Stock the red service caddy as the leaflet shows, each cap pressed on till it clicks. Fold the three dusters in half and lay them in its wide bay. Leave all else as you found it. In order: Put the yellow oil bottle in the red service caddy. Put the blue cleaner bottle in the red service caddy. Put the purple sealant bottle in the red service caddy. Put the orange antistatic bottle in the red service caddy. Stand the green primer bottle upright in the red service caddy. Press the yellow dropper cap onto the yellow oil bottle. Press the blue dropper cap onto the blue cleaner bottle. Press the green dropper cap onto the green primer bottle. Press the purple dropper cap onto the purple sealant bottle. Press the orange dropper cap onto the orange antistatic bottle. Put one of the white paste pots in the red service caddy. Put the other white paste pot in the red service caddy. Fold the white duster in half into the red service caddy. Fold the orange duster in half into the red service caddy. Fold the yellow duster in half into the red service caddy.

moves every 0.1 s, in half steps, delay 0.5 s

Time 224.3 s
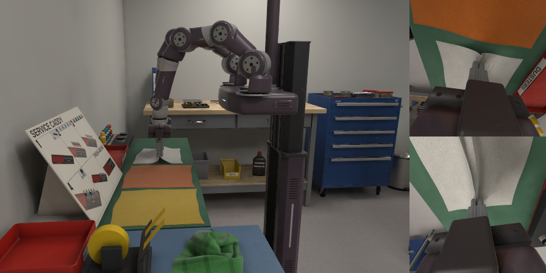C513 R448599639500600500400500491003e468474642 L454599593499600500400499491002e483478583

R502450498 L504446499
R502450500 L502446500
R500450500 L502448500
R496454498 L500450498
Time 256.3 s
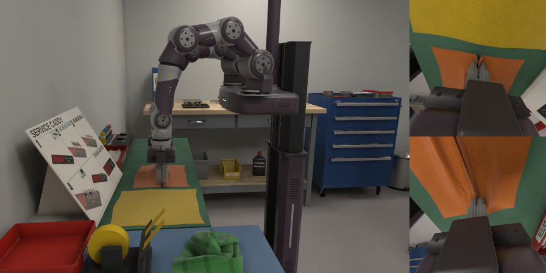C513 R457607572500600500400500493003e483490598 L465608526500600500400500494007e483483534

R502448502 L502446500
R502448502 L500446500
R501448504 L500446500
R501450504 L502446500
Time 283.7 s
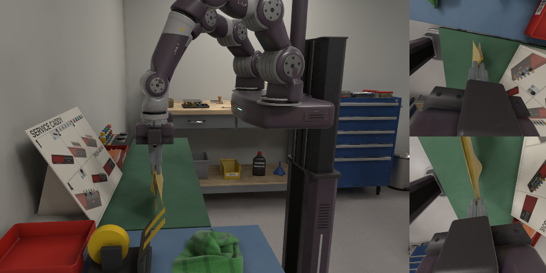C513 R464572506500600500401500489003e499464542 L470572460500600500401500489003e505455475

R479498554501500504500 L479498554
R479498554501500504500 L479500554500500504500
R479498554 L479500554
R479500554500500504500 L479498554500500504500
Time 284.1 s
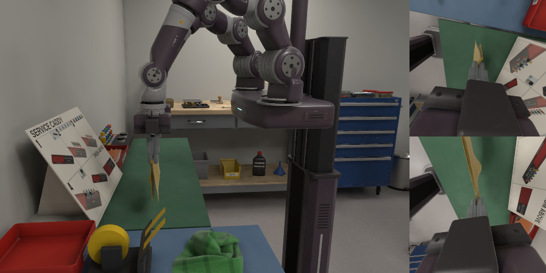C513 R461568513499600500401499489003e497460547 L467568467499600500401499489003e505453480

R479500552 L479498554
R479498552500500504500 L481500554501500504500
R479498552 L481500554
R481498554501500504500 L479498554500500504500
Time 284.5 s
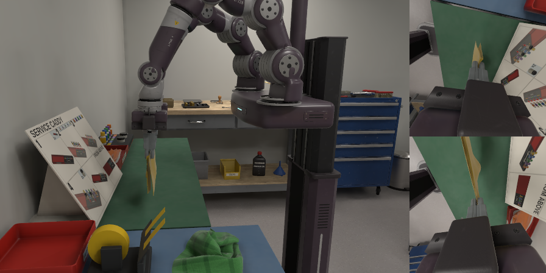C513 R456568524496600500401496489003e495458553 L462568478497600499401497489003e503453486

R479498552 L479498552500500504500
R479498552500500504500 L479498552
R479500552 L479498552501500504500
R479498552500502504500 L481498554
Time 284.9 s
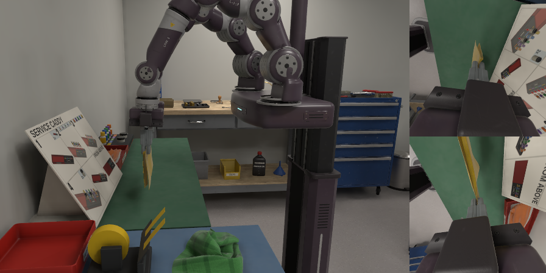C513 R451568535494600499401494489003e493457559 L458568489495600499401495489003e501454493

R480498550 L481498552500502504500
R482498548501500504500 L482500550
R485498536 L485498538
R491498525 L493498525502500502500
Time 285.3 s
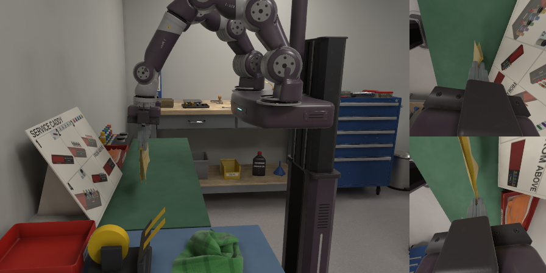C513 R447568545492600499401492489003e491456565 L453568499493600499401493489003e500456499

R497498512 L499498510
hold
hold
hold
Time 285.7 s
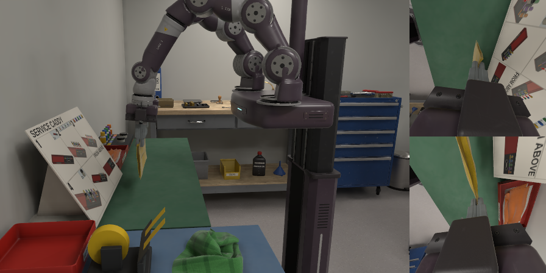C513 R442568556490599499401490490003e489456570 L449568510491600498401491490003e498458505

hold
hold
hold
B500496500
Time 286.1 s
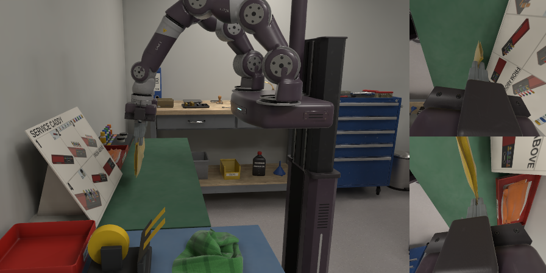C513 R441568558490599499401490490003e489456571 L448568512490600499401490490003e498458505

B500486500
B501472500
B501459500
R500500512496500500500 B501448500
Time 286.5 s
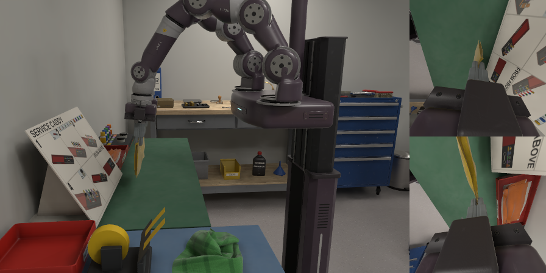C513 R441568558490599499401490490003e489456571 L448568512490600499401490490003e498458505

B501440500
B502435500
B501435500
B501436500
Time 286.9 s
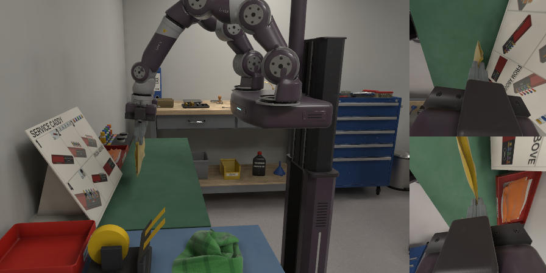C513 R440568564490599500401490489003e487456581 L447568518490600500401490490003e497458515

B501440500
B502446500
B501456500
B501466500
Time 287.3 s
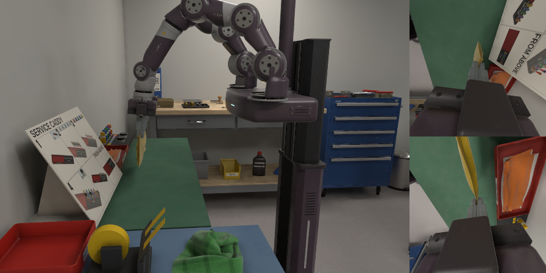C513 R437568591490599498401490490003e484456607 L443568545490600499401490490003e493458541

B500479500
hold
hold
hold
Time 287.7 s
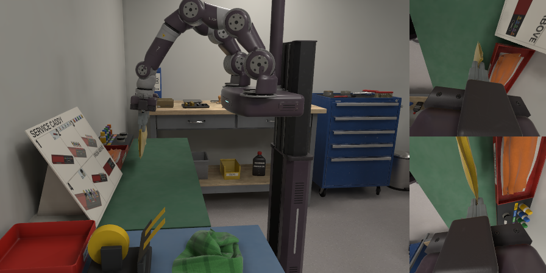C513 R434568615490599498401490490003e481456630 L440568569490600499401490490003e490458563

hold
R501500506
hold
hold
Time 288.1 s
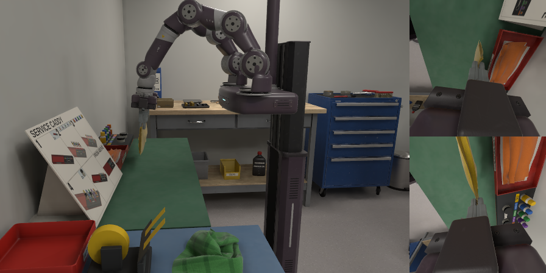C513 R433568622490599498401490490003e480456635 L439568576490600499401490490003e490458568

hold
hold
hold
hold
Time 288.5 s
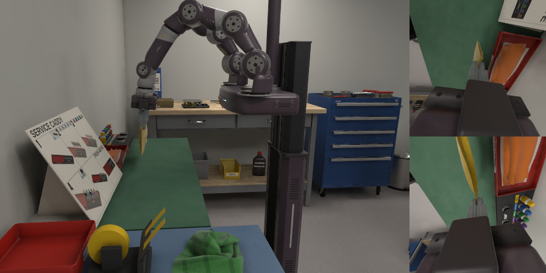C513 R433568621490599498401490490003e480456635 L439568575490600499401490490003e490458568

hold
hold
R490498499500500504500 L490498499500500504500
R476498497499500506500 L476498497499500506500
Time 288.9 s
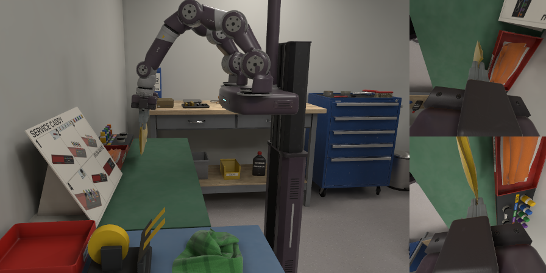C513 R433568621490599498401490490003e480456635 L439568575490600499401490490003e490458568

R460498495499500508500 L461498493499500510500
R450498494500500512500 L451498492499500512500
R446496493500502514500 L447498491498500514500
R449498492498502514500 L446496493498500514500
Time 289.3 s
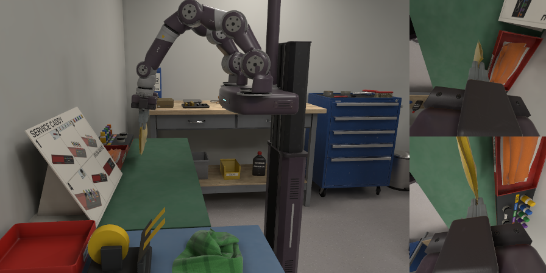C513 R433568621490599498401490490003e480456635 L439568575490599499401490490003e490458568

R449498492498500514500 L448496494498500514500
R446498493498500514500 L448498494498500514500
R446500493498500514500 L448500494498500514500
R446500493498500514500 L446500493498500514500
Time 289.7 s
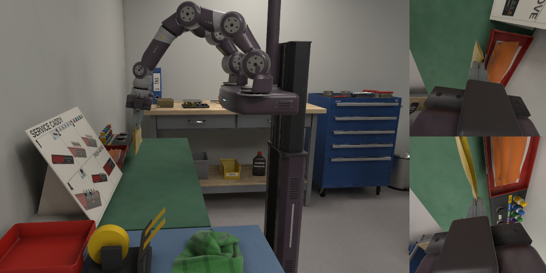C513 R424568620483599498402483490003e477459634 L430568574484599498402484490003e487461568

R446502493500500514500 L446502493498500514500
R446502495500500514500 L446504493498500514500
R446502493498500516500 L446502493498500516500
R448502494498500516500 L446502495498500516500
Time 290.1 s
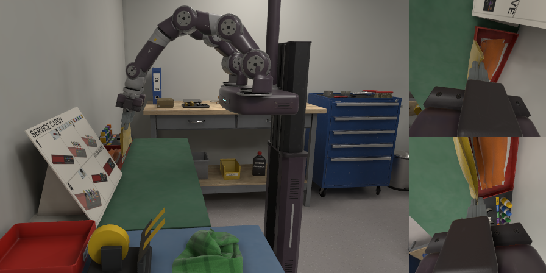C513 R412568619475597497404475491003e474463634 L419568573475597497404475490003e483465568

R448502494498500514500 L448502496500500514500
R448502495498500514500 L448502495500500514500
R446502495498500514500 L446502493498500514500
R446502493498500514500 L448502494498500514500
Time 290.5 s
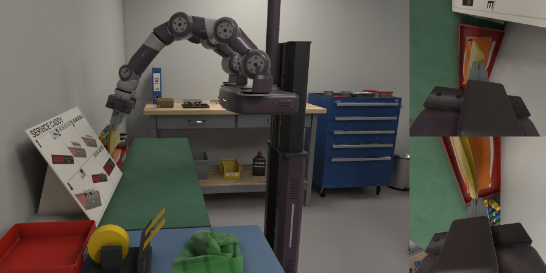C513 R400569618466594497406466491003e470469634 L407569572466594496406466491003e480471567

R446502493498500516500 L448502494498500516500
R450502496498500514500 L450502494498500514500
R462500497499500512500 L462500495499500512500
R476500497 L478500497499500508500
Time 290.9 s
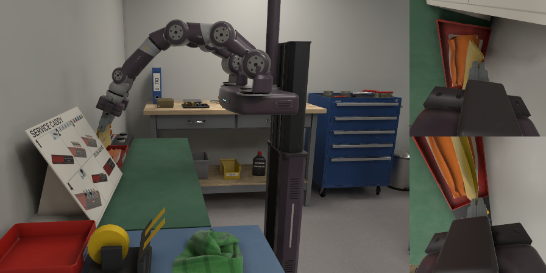C513 R389570616457590496410457491003e467476633 L395570571457590496410457491003e476478567

R492498499500500504500 L492498499
hold
hold
hold
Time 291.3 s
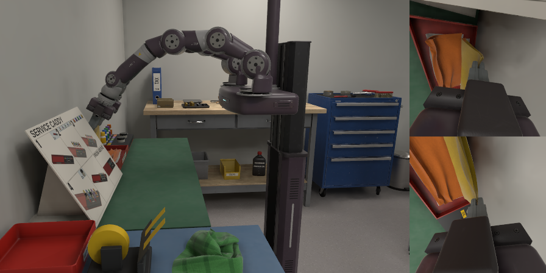C513 R378571615449586495414449492003e464483633 L384571569450586495414449491003e473486566

hold
hold
hold
R504498499
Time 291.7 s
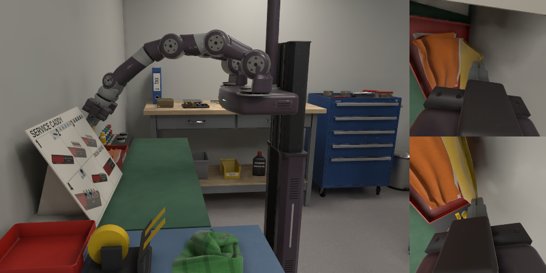C513 R376571615447585495416447492003e464484633 L382572569447585495416447492003e473487566

L504498499
hold
hold
hold
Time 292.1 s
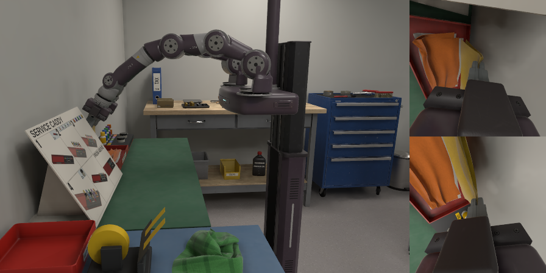C513 R376571615447585495415447492003e463484633 L382572569447585495416447492003e473487566

hold
hold
hold
hold
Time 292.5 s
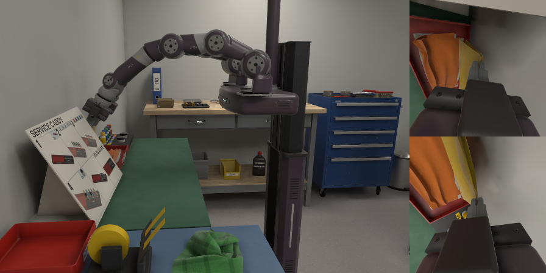C513 R376571615447585495415447492003e464484633 L382572569447585495416447492003e473487566

hold
hold
hold
hold
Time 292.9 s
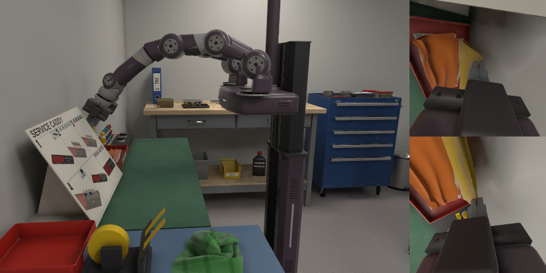C513 R376572615447585495415447492003e464484633 L382572569447585495416447492003e473487566

hold
hold
R498502500 L498502500
R492508499 L494508501
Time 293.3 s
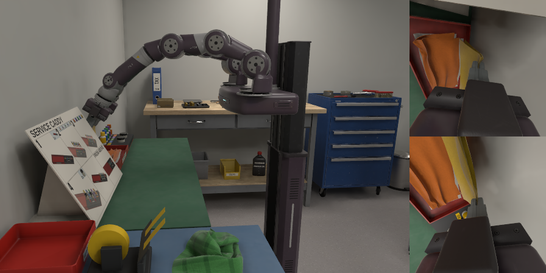C513 R376571615447585495415447492003e464484633 L382572569447585495416447492003e473487566

R488516500 L488514500
R486520502502500502500 L486520500
R490522501 L488522500
R496524500 L496524500
R504524500 L504522500
R510520501 L512522501
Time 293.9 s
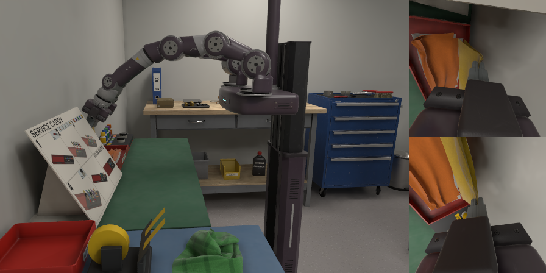C513 R374573615448585495415447492003e462488633 L381574569448585495415447492003e472490566

R520518502 L518516502
R526514503500500498500 L526514503500500498500
R528510503 L530512502
R530510502500500496500 L530512502500500496500
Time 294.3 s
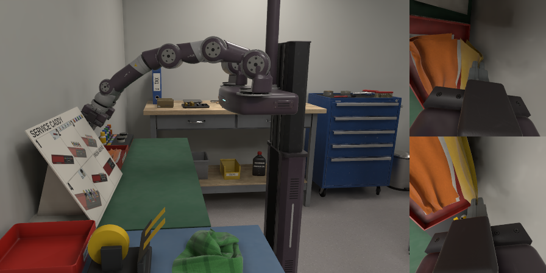C513 R372579615447585495416447492003e461494633 L379579569448585495415447492003e471497566

R530514502500500496500 L530512502500500496500
R530516502501500494500 L530514504500500496500
R530518504 L530516504500500496500
R528514503500500496500 L528516503500500496500
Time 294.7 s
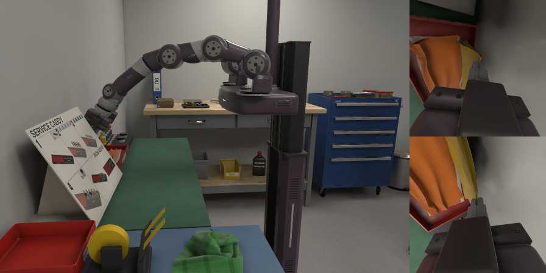C513 R376582616448585495415448492003e462492633 L383583570448585495415448492003e472495567

R528516503500500496500 L528516503501500494500
R528516502501500494500 L528516503
R528516502 L528518502500500496500
R528518503500500496500 L526518501500500496500
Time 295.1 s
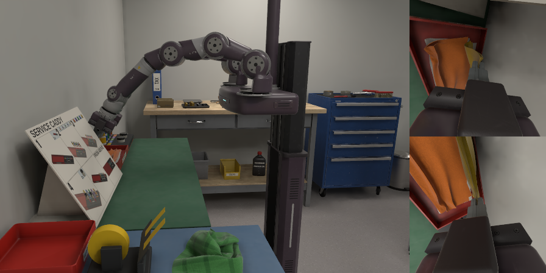C513 R382586616451587496414450491003e463491633 L388586570451587495414450491003e473494567

R528520503501500494500 L526520503501500494500
R526520503501500494500 L526520503501500494500
R526522501501500494500 L524520503501500494500
R524522501501500494500 L524520503501500494500
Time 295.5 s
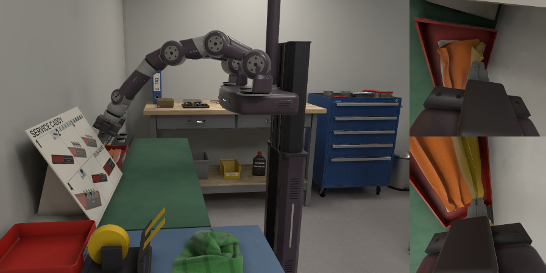C513 R387590617454588496412453491003e464491632 L394590571453588495412453491003e473493567

R524522501501500492500 L526522503501500492500
R524520503501500494500 L524522501501500494500
R526520503500500496500 L524522501500500496500
R524518503499500496500 L524520503500500496500
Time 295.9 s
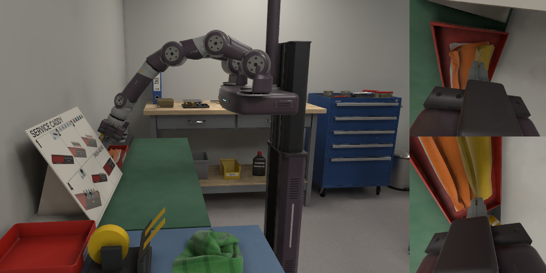C513 R392594617457590496410457491003e464492632 L398594571457590496410457491003e474494568

R518512500 L520512502
R514508500 L514508502
hold
hold
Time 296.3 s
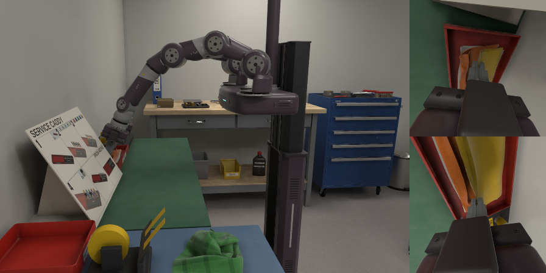C513 R397599618461592497408461491003e464493632 L403599571461592496408461491003e474496568

hold
R504496500502500500510 L504496500500500500510
R504494500502500500521 L504494500500500500521
R504494500500500500500 L504494500
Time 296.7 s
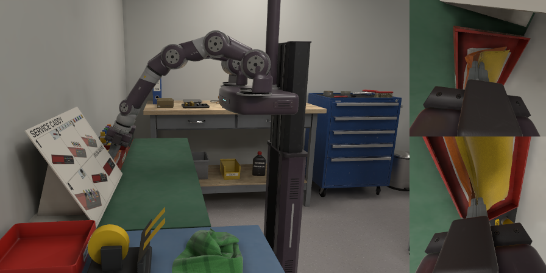C513 R399602618462593496408462491003e464494632 L406602572462593496408462491003e474496568

R504492500 L504492499
R506490501 L506490501
R508486501 L508484501
R512480501 L510480501
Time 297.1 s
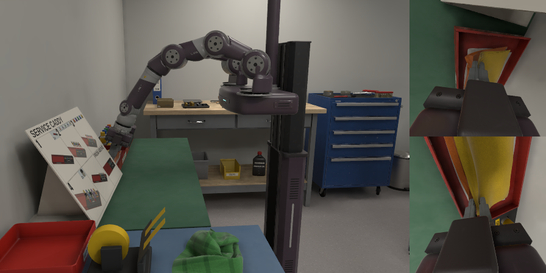C513 R399601618462593497408462491024e464494632 L406601572462593497408462491003e474496568

R512472500 L512474500
R516466500 L516468500
R520460501 L518458502
R522452503 L522452503
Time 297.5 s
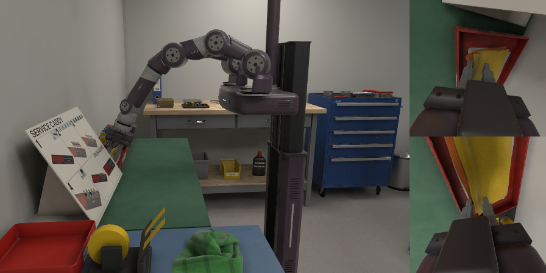C513 R400600618463593496408462491024e465492632 L406600572462593497408462491024e475494568

R524448503 L524446503
R524448501 L524448503
R522456501 L520454502
R512472501 L512472500
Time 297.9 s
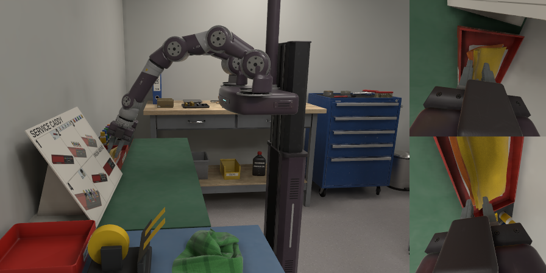C513 R403593618462593496408462491024e467485632 L409593572462593497408462491024e477487568

hold
R502500500
hold
R506496501500500500508 L504496500500500500508
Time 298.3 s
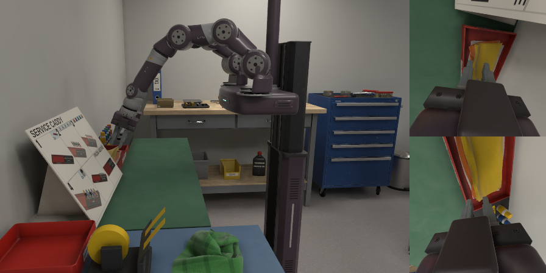C513 R407583618462593496408462491024e471475633 L413583573462592497408462491024e481477568

R518488502500500498500 L518488502500500498500
R530480502500500496514 L532480504500500496518
R546470504501500494500 L548470506499500494500
R558464505499500494514 L558464507499500492514
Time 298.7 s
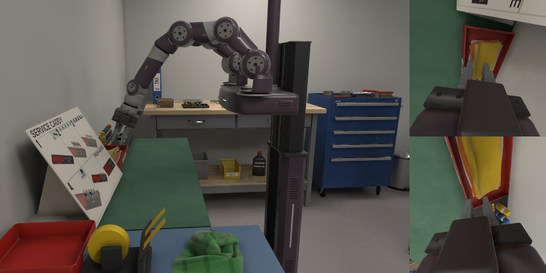C513 R407582619463593497408462491024e471474633 L413582572462593497408462491024e481476568

R564460506499500492500 L562460508499500492500
R566460506501500492515 L564462506499500490514
R564460506501498492500 L564460506499500490500
R564462506499498490514 L564460506501498490514
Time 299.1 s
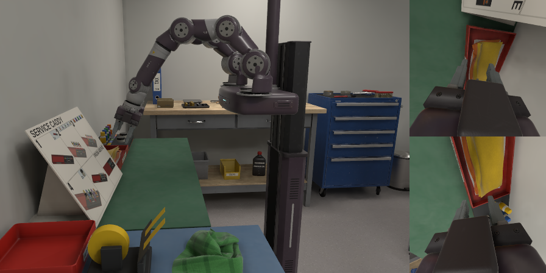C513 R412579619465594497407465491046e474469633 L419579573465593496407464491046e484471569

R564462506499500490500 L564460508501498490500
R562462506501500492505 L562464508499500492506
R548470504501500494500 L548472506499500494500
R534480504501500494500 L534480502499500494500
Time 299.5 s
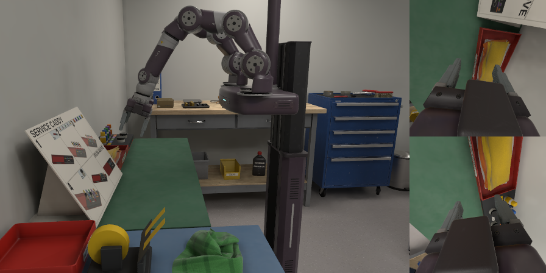C513 R425571620469595496405469490075e481458634 L431571574470595496405470491074e491461569

R516492502 L516490500500500496500
hold
hold
hold
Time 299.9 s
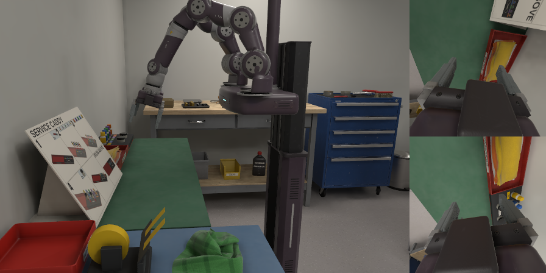C513 R437563621474597496404474490094e488449636 L443563576475597496404474490094e499452569

hold
hold
hold
hold
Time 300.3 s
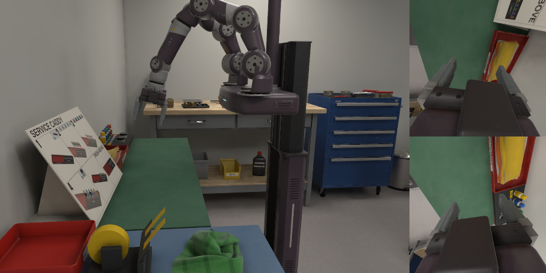C513 R438562622476597496403476490094e489448636 L444562576476597496403476490094e500451569

hold
hold
hold
hold
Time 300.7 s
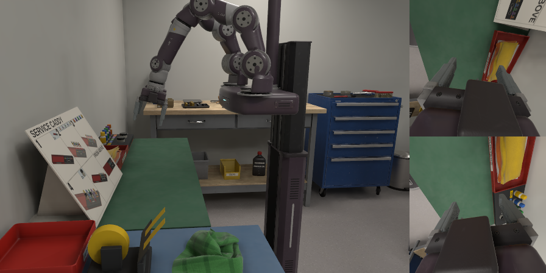C513 R438562622476597496403476490094e489448636 L445562576476597496403476490094e500451569

hold
hold
hold
hold
